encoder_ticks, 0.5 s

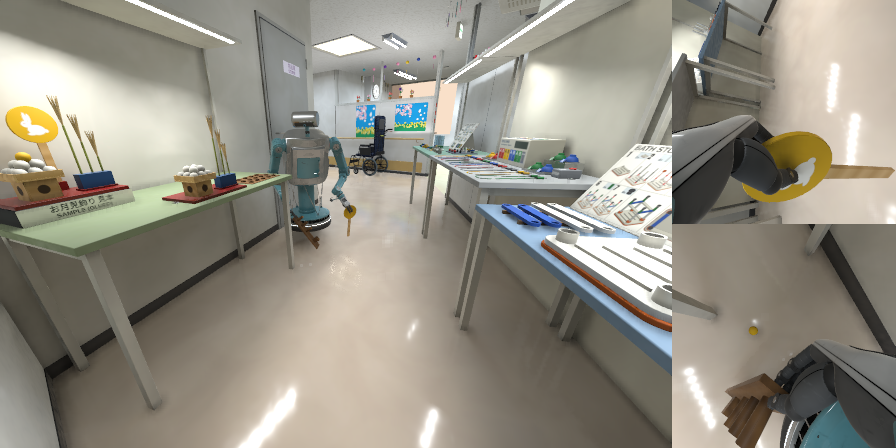R joints -9 12 -9 106 19 -63 125, 318 -173 323, 33 70 -63, -33 -54 -77, 7, tips 15 31 124, 22 52 125, 5 54 124. L joints 1 27 -31 105 -40 -68 55, 372 312 347, -9 46 -88, -99 -16 2, 3, tips 14 -35 124, 19 -53 126, 3 -54 125. Torso joints 19. Base. Camera 2291 -424 1036, -89 28 -37, 31 95 -1
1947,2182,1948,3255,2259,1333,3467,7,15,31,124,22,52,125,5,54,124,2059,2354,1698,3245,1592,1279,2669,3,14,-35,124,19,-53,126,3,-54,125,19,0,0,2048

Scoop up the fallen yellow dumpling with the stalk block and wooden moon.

1946,2184,1949,3253,2268,1340,3463,0,21,63,110,19,31,113,5,48,122,2059,2354,1698,3246,1592,1279,2669,0,16,-58,115,20,-36,118,4,-46,121,19,12,25,1956
